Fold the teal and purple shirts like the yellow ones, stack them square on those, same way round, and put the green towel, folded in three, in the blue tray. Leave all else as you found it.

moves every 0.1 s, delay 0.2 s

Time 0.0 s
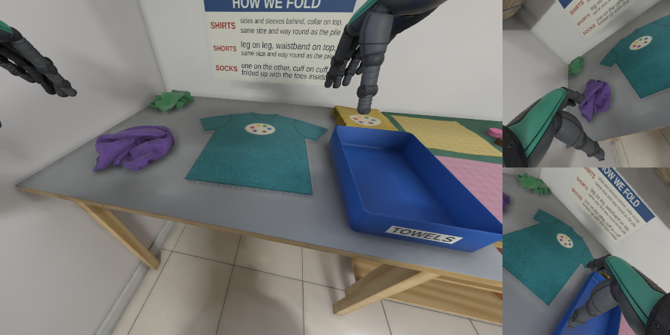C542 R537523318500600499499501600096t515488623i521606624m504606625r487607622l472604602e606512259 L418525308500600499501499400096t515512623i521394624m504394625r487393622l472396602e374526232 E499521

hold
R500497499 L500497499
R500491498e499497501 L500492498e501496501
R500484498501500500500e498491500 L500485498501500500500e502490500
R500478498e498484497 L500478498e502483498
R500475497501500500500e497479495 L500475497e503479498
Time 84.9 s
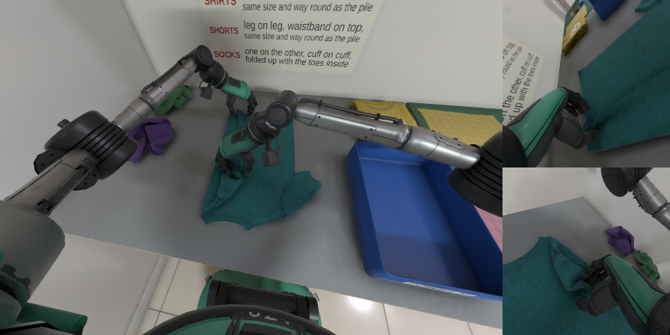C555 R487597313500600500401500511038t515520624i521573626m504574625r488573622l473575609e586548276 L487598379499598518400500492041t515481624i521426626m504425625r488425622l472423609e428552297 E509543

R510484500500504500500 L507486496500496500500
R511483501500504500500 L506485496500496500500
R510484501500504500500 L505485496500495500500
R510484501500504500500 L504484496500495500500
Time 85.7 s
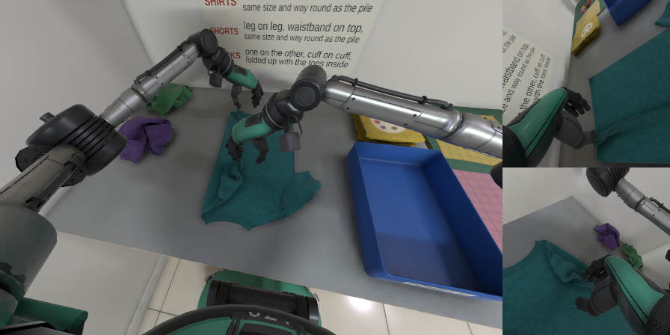C555 R494585314500600500403500522038t515520624i521573626m504574625r488573622l473575609e593542273 L492587376497598517402500481041t515481624i521426626m504425625r488425622l472423609e424550298 E509543

hold
L500500500
hold
hold
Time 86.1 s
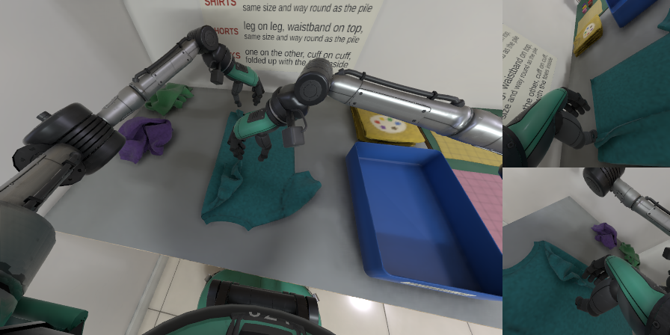C555 R495584314500600500403500523038t515520624i521573626m504574625r488573622l473575609e594542272 L492586376496598517402500480041t515481624i521426626m504425625r488425622l472423609e424549297 E509543

R510498501500502500500t500502500i500498500r500499500 L496497494500499500500
R522497503500504500500t500506499i500496499m500499500 L490495488499498499500
R540495504500506500500t500501500i500499500m501500500 L482492480498498499500
R552493505500508500500i500501500m500499500e533493472 L477491475497498499500
R559492505500509500500e535491467 L474489472497497500500
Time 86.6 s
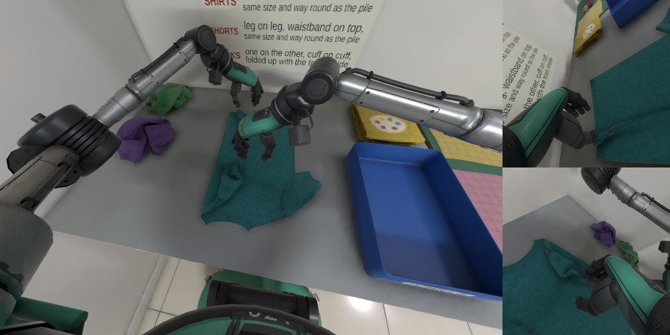C555 R501583315500600500404500526033t515524624i521571625m504573625r488573622l473575609e600541268 L489585373497599517402501479041t515481624i521426626m504425625r488425622l472423609e418550295 E509543

R558492506500509500500 L474489471497497500500
R554494508499508499500 L475490471497497499500
R547495510499508499500 L478492471496497499500e470495481
R535496514500508499500 L483494470496497499500
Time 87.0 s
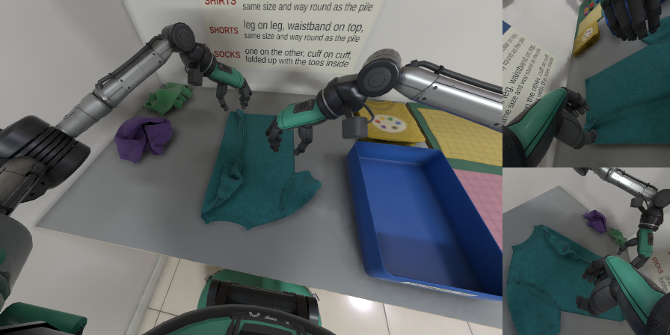C555 R524580317499600501407499538035t515522624i521572625m504573625r488573622l473575609e612538255 L479581362497599513403500475041t515481624i521426626m504425625r488425622l472423609e404550288 E509543

R524497519500507499500 L488496468496498499500
R513499528502505499500 L496498463496500499500
R506500538503502498500 L504499459497502500500
R502502547504500497500e481501526 L514500454497503500500
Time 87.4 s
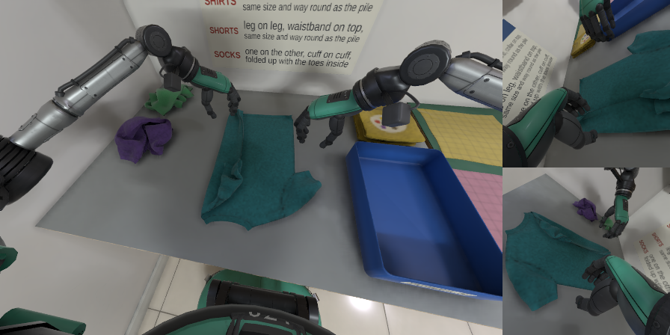C555 R537578323500600500412500547035t515522624i521572625m504573625r488573622l473575609e614538252 L473579349498600509404501472041t515481624i521426626m504425625r488425622l472423609e394549281 E509543

R501502553505500497500e476499530 L522500451496503499500
R500503556505500498500e473499530 L529500452496503499500
R500503554505500498500 L533500456496504499500
R498504546505500497500 L535500464497504499500
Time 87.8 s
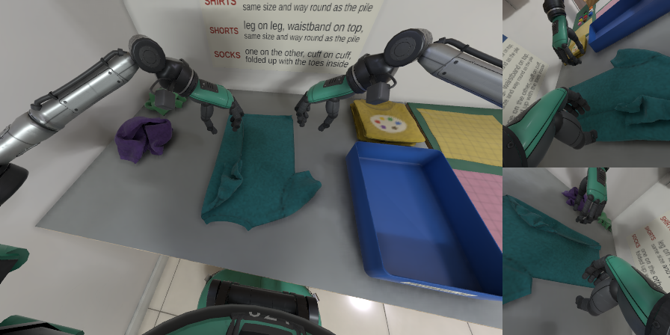C555 R538579343503600505412500548035t515522624i521572625m504573625r488573622l473575609e605538264 L480579330499600505403500475041t515481624i521426626m504425625r488425622l472423609e391549277 E509543

R497504537506500497500 L536500472497503499500
R495504527505499498500 L538501480
R494505520503498499500 L541503485e527507520
R493506515502497500500 L544507488e531507521
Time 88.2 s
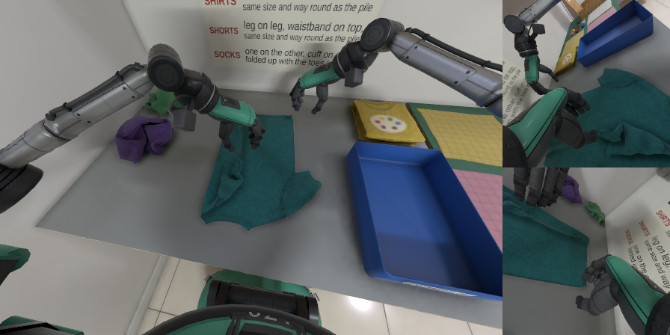C555 R538581360506599511412501547035t515522624i521572625m504573625r488573622l473575609e595539272 L494579316500600501402500480041t515481624i521426626m504425625r488425622l472423609e397552282 E509543

R492508513502497499500 L545509489
R492508511 L547511489
R491508510501498499500 L549512490
R491509510501497500500 L549513489
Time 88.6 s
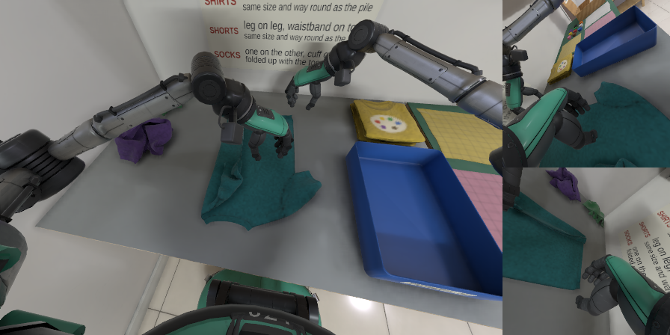C555 R535584366507599513410500544035t515522624i521572625m504573625r488573622l473575609e588540276 L511582311500600500402500480041t515481624i521426626m504425625r488425622l472423609e411555290 E509543

R491509510502497500500 L547513489
R493507509502498500500 L539510491
R495504507 L528507494
R497501503500499500500 L515503497
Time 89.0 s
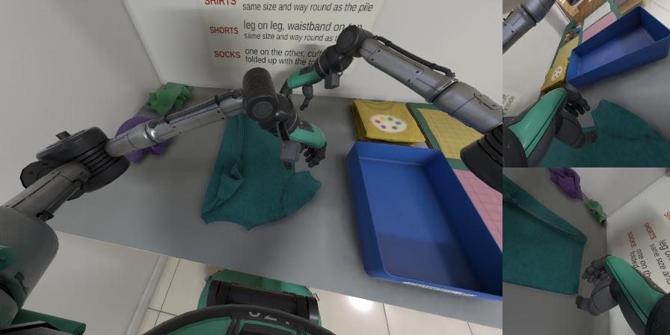C555 R531588371507599515409500541035t515522624i521572625m504573625r488573622l473575609e582541279 L530587307499600500402499480041t515481624i521426626m504425625r488425622l472423609e428559295 E509543

L505501499
hold
hold
hold
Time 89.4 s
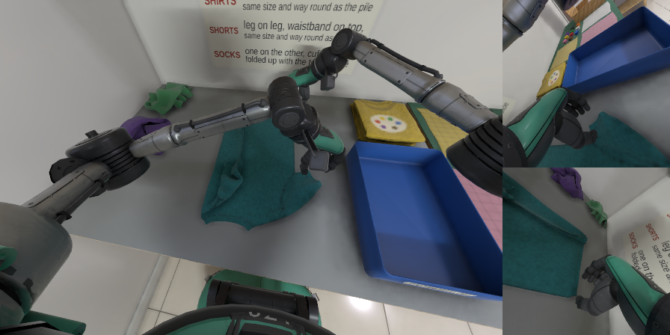C555 R530589372507599515408500540035t515522624i521572625m504573625r488573622l473575609e580541280 L536589306500600500402500480041t515481624i521426626m504425625r488425622l472423609e431560295 E509543

R500500500
L500500500
R500503500 L500503499
R500506500 L501506499
R500512501 L501510498
R500515501 L501512498
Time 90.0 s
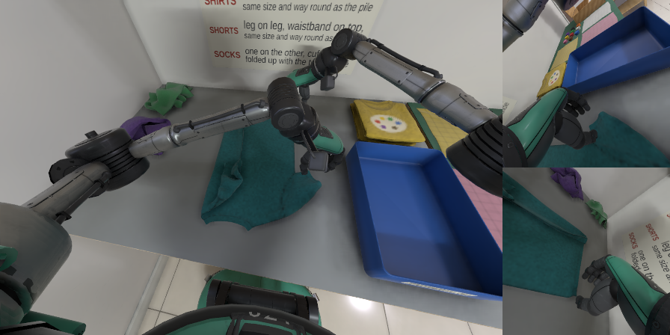C555 R530589372507599515408500540035t515522624i521572625m504573625r488573622l473575609e580542280 L536589306500600501402500480041t515481624i521426626m504425625r488425622l472423609e431560295 E509543

R501517500 L501514498
R501516500 L501514498
R500515500 L502514498
R500515500 L501515499
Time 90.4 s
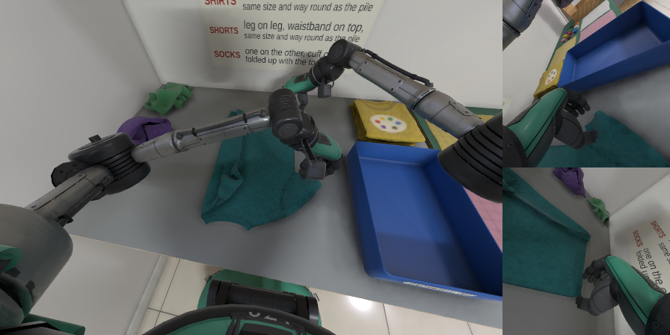C555 R531595372507599515408500540035t515522624i521572625m504573625r488573622l473575609e579545280 L537594306500600500402500480041t515481624i521426626m504425625r488425622l472423609e431563294 E509543

R500514500e498502500 L501516499
R500512500 L500516499
R500509500 L500513499
R500507500 L500509500
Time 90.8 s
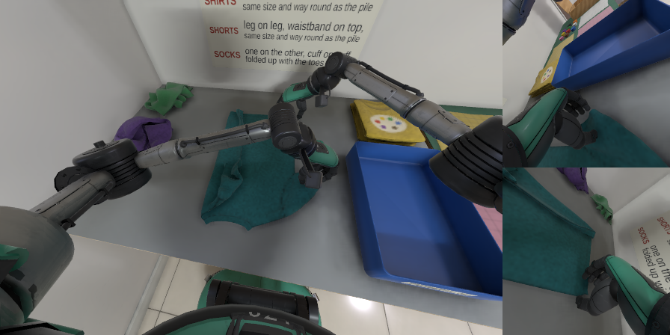C555 R531601372506599515408500540035t515522624i521572625m504573625r488573622l473575609e578546280 L537601305500600500402500480041t515481624i521426626m504425625r488425622l472423609e431565292 E509543

R500504500 L500505500
L500503500
Lt500499500
hold
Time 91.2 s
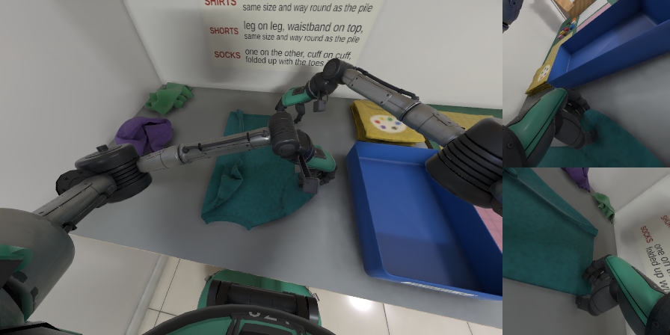C555 R530604373506599516408500540035t515522624i521572625m504573625r488573622l473575609e578547280 L537604305500600501402500480041t515481624i521426626m504425625r488425622l472423609e431566292 E509543

hold
R501502500500500499500t500504500i500496500m500496500r500495500l500496500 Lt500495500i500506500m500505500r500505500l500505500
hold
Rt500504500i500496500m500496500r500494500l500496500 Li500506500m500505500r500505500l500505500
Rt500504500i500496500m500496500r500494500l500495500 Lt500495500i500506500m500505500r500505500l500505500
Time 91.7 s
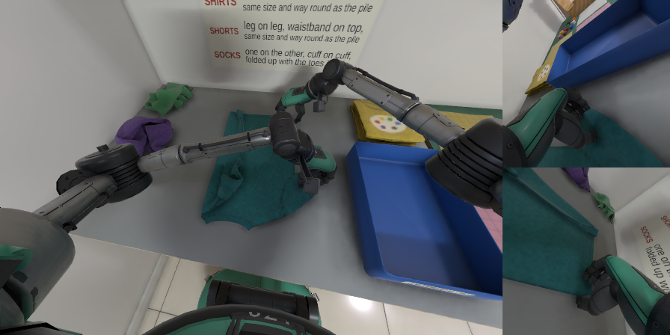C555 R530603373507599516408500540030t515524624i521570625m504570625r488569622l473572609e578547280 L537603305500600501402500480036t515480624i521430626m504429625r488429622l472427609e431566292 E509543

Ri500496500m500496500r500494500l500495500 Li500506500m500505500r500505500l500505500
Rt500503500i500496500m500496500r500494500l500495500 Lt501495500i500506500m500505500r500505500l500505500
Rt500504500i501495500m500496500r500494500l500495500 Lt501494500i500506500m500505500r500505500l500506500
Ri501495500m500496500r500494500l500494500 Lt501493500i500506500m500505500r500505500l500505500
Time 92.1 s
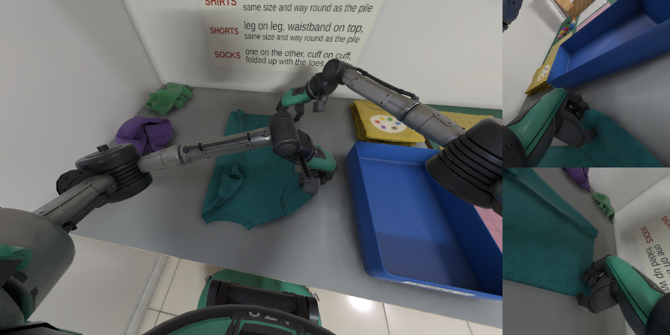C555 R530603373507599516408500540022t515528624i520566625m504565625r488562622l472567609e578547280 L537603305500600501402500480027t514478625i521437626m504435625r488435622l472432609e431566292 E509543

Rt500504500i500495500m500496500r500494500l500494500 Li500506500m500505500r500505500l500506500
Rt500504500i500495500m500496500r500494500l500494500 Lt500493500i500507500m500505500r500505500l500506500
Rt500504500i500495500m500495500r500494500l500494500 Lt500492500i500507500m500505500r500505500l500506500
Rt500504500i500495500m500495500r500494499l500494500 Lt500492499i500507499m500505500r500506500l500506500
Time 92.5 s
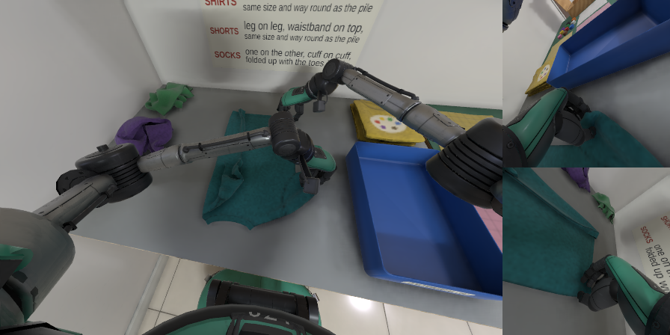C555 R530603373507599516408500540013t515533624i521561625m504560625r488555622l472560609e578547280 L537603305500600501402500480017t515474625i521444626m504441626r488441622l472440609e431566292 E509543

Rt500504500i500494500m500495500r500494499l500494500 Lt501491499i500507498m500506500r500506500l500506500
Rt500504500i500494500m500495500l500494500 Lt501491499m500506499r500506500l501506500
Rt500505500i500494500m500495500l501495500 Lt501495500i500503499m500506500r500506500l501506500
Rt500505500i500493499m500495500 Lt501499499m500506499r500505500
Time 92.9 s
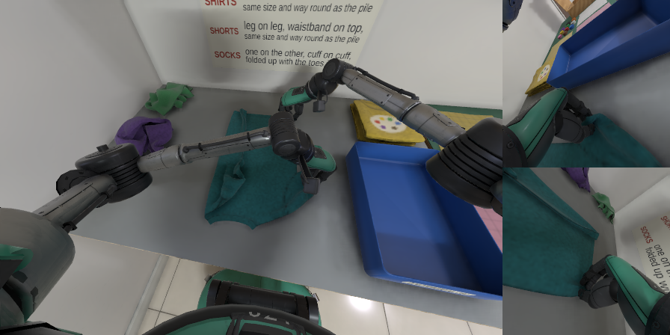C555 R530603373507599516408500540003t515537624i521556626m504554625r488548621l472552610e578547280 L537603305500600501402500480004t514468625i521451625m504448626r488448622l472447609e431566292 E509543

Rt500505500i500493499m500495500 Lt501495499i499500500m500501500
Rt500507500i500493498m500495500 Lt502482495i499507498m500503498
Rt500508499i500497499 Lt504470489i498513494m501505496
Rt501510497i499494498m500498499 Lt505464484i498518492m501508495
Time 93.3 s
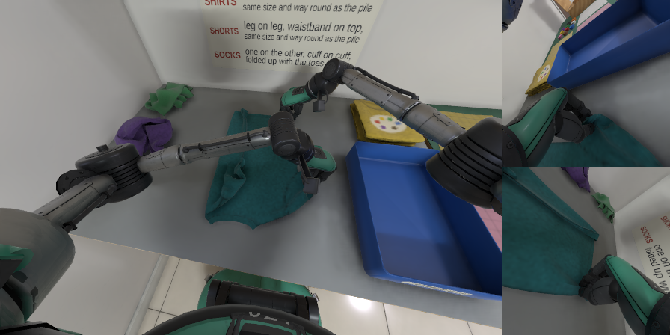C555 R530603373507599516408500540000t515538626i521551626m504549626r488547621l473549610e578547280 L537603305500600501402500480001t514467625i521451625m504450626r488452622l473451609e431566292 E509543

Rt502522491i498487495m501495497
Rt504533484i498481491m501492495 Li500519491
Rt506536482i498479490m501492495 Lt505466484m500509495
Rt506533483
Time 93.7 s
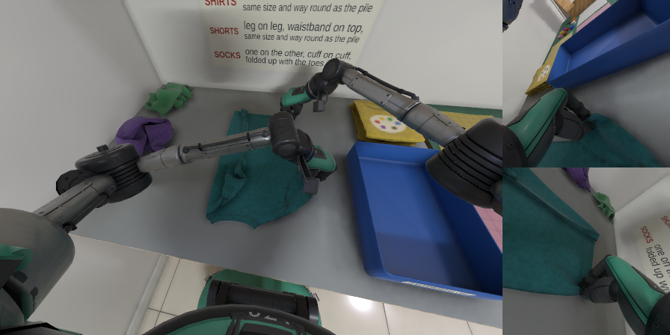C555 R530603373507599516408500540000t513543624i520551626m504547625r488547621l473549610e578547280 L537603305500600501402500480000t514464624i521451625m505450625r488453622l473451609e431566292 E509543

Rt506528485
Li497519491
hold
hold
hold
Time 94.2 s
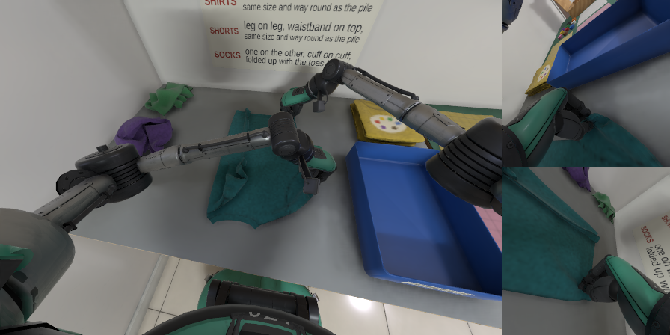C555 R531604373507599516408500540000t512549623i521547624m502549625r488547621l473549610e578547280 L537603305500600501402500480000t513462624i522450626m503450625r488453622l473451609e431566292 E509543

hold
Lt506467484m502510495
R500500500 L499501500
R500498500 L498498500500501500500
R499495500500499500500 L497494501500502500500e497494503
R499491500 L496489501500503500500
R498489500500498500500 L496485500500503500500
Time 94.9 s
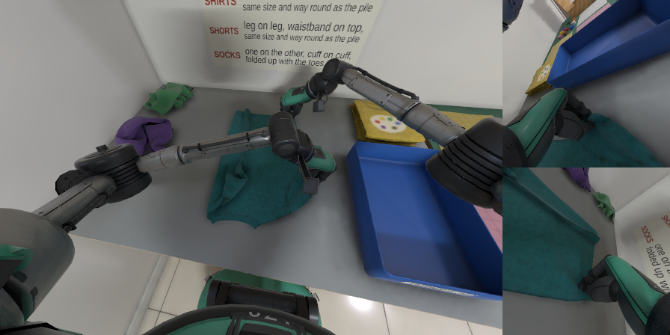C555 R530603372507599516408500540000t512549623i521547624m502549625r488547621l473549610e578547280 L537603305500600501402500481000t513462624i522450626m503450625r488453622l473451609e430565292 E509543

R498488500500498500500 L495484499500503500500
R498489500 L495485500500503500500
R499492500500499500500 L496489501499503500500
R499495500 L498493500
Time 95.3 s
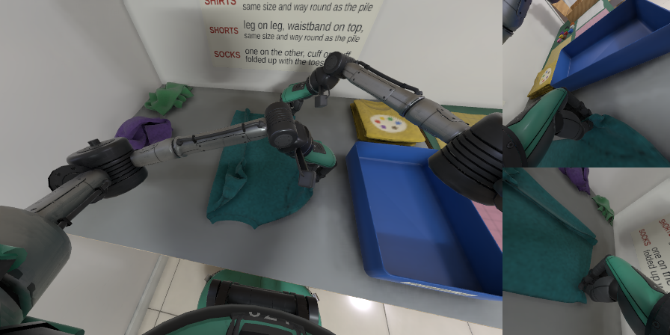C555 R530599373507599516407500537000t512549623i521547624m502549625r488547621l473549610e577545280 L535597305500600501401500485000t513462624i522450626m503450625r488453622l473451609e428562294 E509543

Rt503495502i500503501m502502500r500504500l500504500
hold
Rt503498501i500501500m501500499
Rt502505498i500496499m500498499
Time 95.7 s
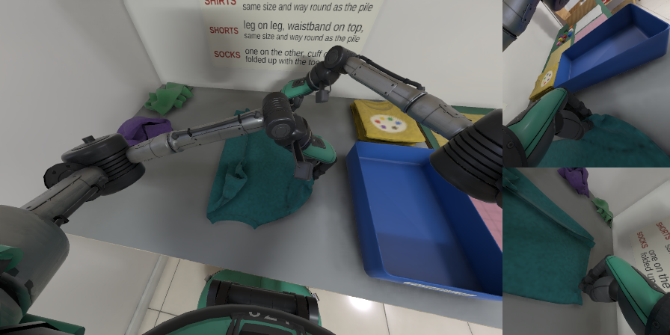C555 R529597373506599516407500537000t512547623i521549625m503550626r488549621l473551610e577544280 L534595305500600500401500487000t513462624i522450626m503450625r488453622l473451609e428562294 E509543

Rt502503498i500497499
Rt501498500i500499500m500499500
Rt501497500i500501500m500500499
Ri500501500m499500500
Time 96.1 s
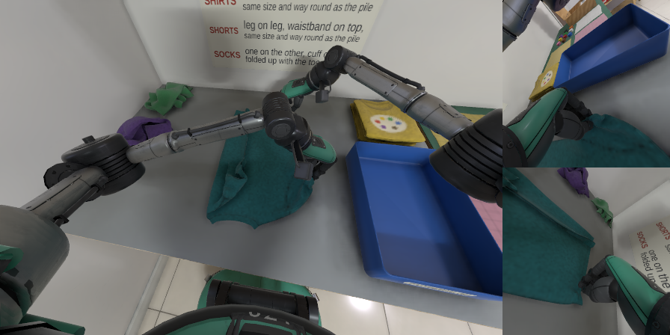C555 R529597373506599516407500537000t513547623i522550626m503551626r488551621l473553610e577544280 L534595305500600500401500487000t513462624i522450626m503450625r488453622l473451609e428562294 E509543

Rt501497500m500501500
Rt501499500
hold
Rt501501499i501502501m500499500
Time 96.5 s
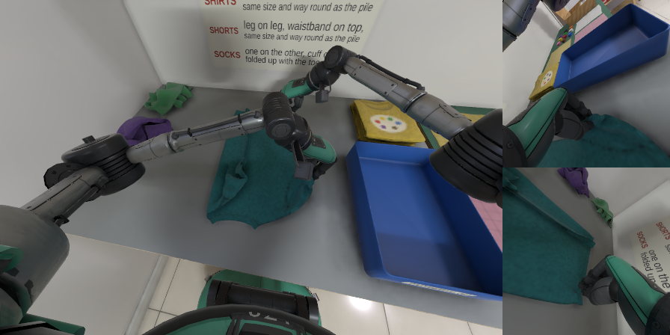C555 R529597373506599516407500537000t512544623i522548625m503552626r488551621l473553610e577544280 L534595305500600500401500487000t513462624i522450626m503450625r488453622l473451609e428562294 E509543

R501500499i502503501
R507501498498500500500t501495500i503510503m499504500r499505501l499504500
R513502497496500499500t501483502i502517503m499514502r499515501l499512501
R512502497496500499500t500475501i501521502m499523502r500519501l500518500
Rt500479501i499519499m501516500r501514500l500514500
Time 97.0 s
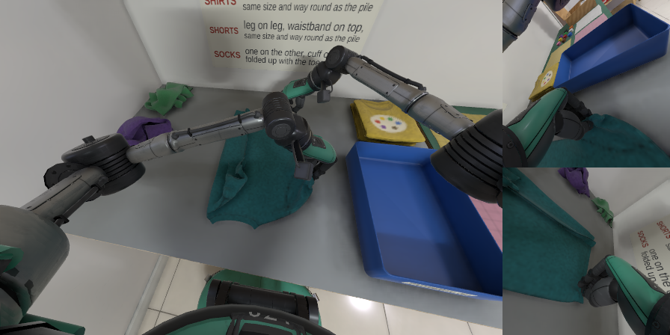C555 R532598372507599513407501537002t513539623i524556627m502556626r487556622l472557610e578544280 L534595305500600500401500487000t513462624i522450626m503450625r488453622l473451609e428562294 E509543

Rt501488500i499513499m502510498r501509499l501507499
Rt501496500i498508498r500505499l500507499
Rt501500500i498501499
Rl500504500
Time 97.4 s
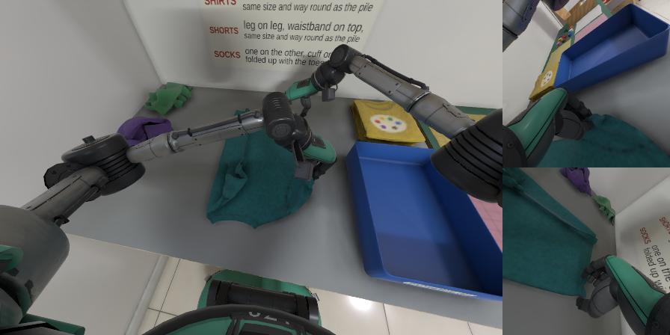C555 R533598372507599512407503537040t513519624i523575627m504574626r488572621l473572609e578544280 L534595305500600500401500487000t513462624i522450626m503450625r488453622l473451609e428562294 E509543

Rr500501500
Rm500499500
Rt501501501i499499499
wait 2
R500502500
R500504500
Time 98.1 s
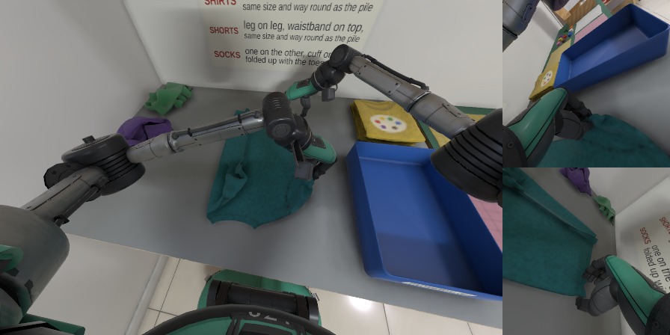C555 R533598372507599512407503537038t514520624i521573625m504573626r488574621l472576609e577544280 L534595305500600500401500487000t513462624i522450626m503450625r488453622l473451609e428562294 E509543

R499507499
R499509499
R499511499
R500510499
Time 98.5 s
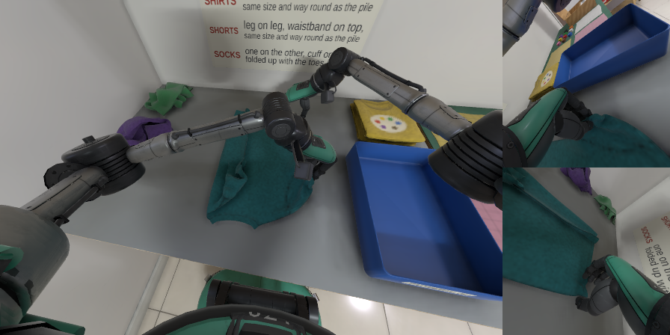C555 R533601371507599512407503537038t515520625i521573625m504573626r488574621l472576609e577545280 L534595305500600500401500487000t513462624i522450626m503450625r488453622l473451609e428562294 E509543

R499508499
R500506499
R500505499
Ri501501501
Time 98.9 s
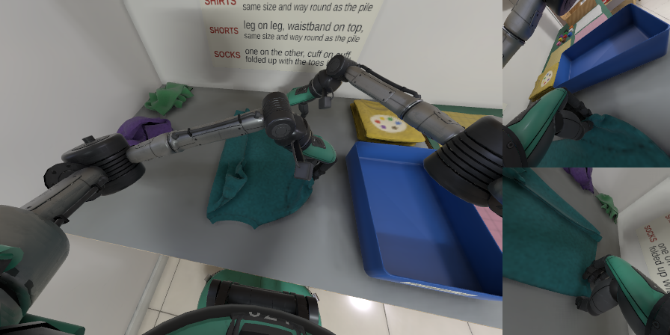C555 R533603371507599512407502537037t515520625i520572625m504573626r488574621l472576609e577547280 L534595305500600500401500487000t513462624i522450626m503450625r488453622l473451609e428562294 E509543

L500500501
Ri501502501
R501505499
Ri501503501
Rt500506500i501496501m500494500r500496500l500496500
Ri500496500
Ri500494500m500494500r500496500l500496500
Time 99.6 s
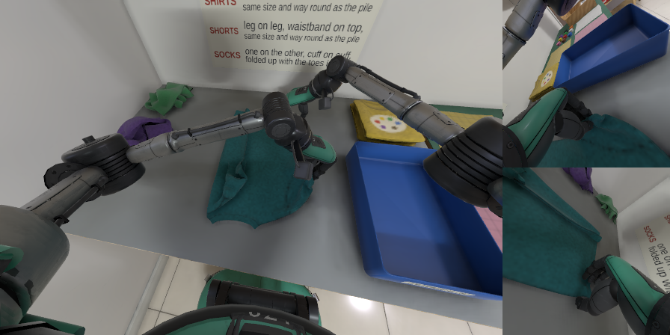C555 R533603372506599512407501537035t515521625i521572626m504572626r488573621l472575609e577547280 L534595305500600500401500487000t513462624i522450626m503450625r488453622l473451609e428562294 E509543

Rt500505500i500493500m500494500r500496500l500495500
Rt500505500m500494500r500496500l500495500
Rt500505500i501494500m500494500r500496500l500495500
Rt500505500i501493500m500494500r500496500l500494500
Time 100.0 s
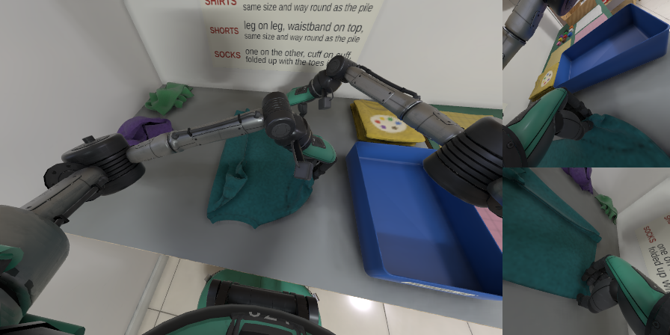C555 R532603372506599512407501537021t515528625i520566626m504564626r488567621l472569609e577547280 L534595305500600500401500487000t513462624i522450626m503450625r488453622l473451609e428562294 E509543

Rt500505500i500493500m500494500r500496500l500494500
Rt500505500m500494500r500496500l500494500
Rt500505499i500500499m500494499r500496500l500494500
Rt500505499m500494499r500496500l500494500
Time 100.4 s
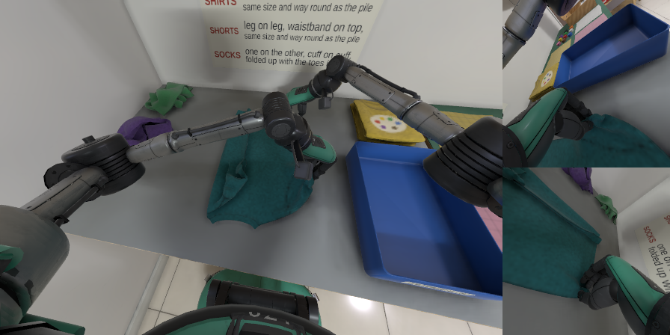C555 R532603372506599512407501537009t515534625i521560626m504556626r488563621l472562609e577547280 L534595305500600500401500487000t513462624i522450626m503450625r488453622l473451609e428562294 E509543

Rt500505500m500494500r500496500l500494500
Rm500495500r500496500l501494500
Rt500504500m500495500r500496500l501494500
Rt500506500i500501500r500496500l501494500
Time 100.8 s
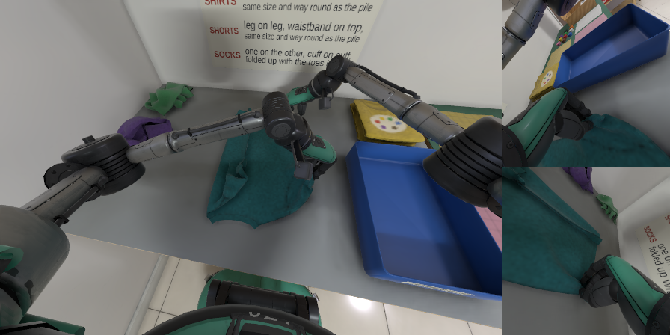C555 R533603371507599512407502537002t515538625i521561625m504551626r488558621l472554610e577547280 L534595305500600500401500487000t513462624i522450626m503450625r488453622l473451609e428562294 E509543

Rt500507499r500495500
Rt500507499r500495500
Rt500508497i500499500m501495498r500495500l500502499
Rt502519492i500493498m501492496r500497500
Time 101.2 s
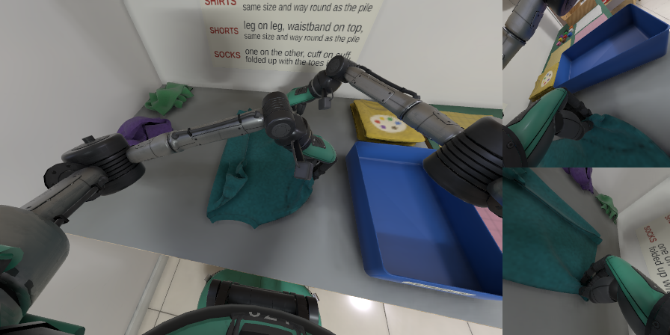C555 R533603371507599512407502537000t515540625i521562625m503550627r488552622l473549610e577547280 L534595305500600500401500487000t513462624i522450626m503450625r488453622l473451609e428562294 E509543

Rt503530485i500487496m502489494
Rt503532483i500485495m502488493
Rt502529484i499486495
hold
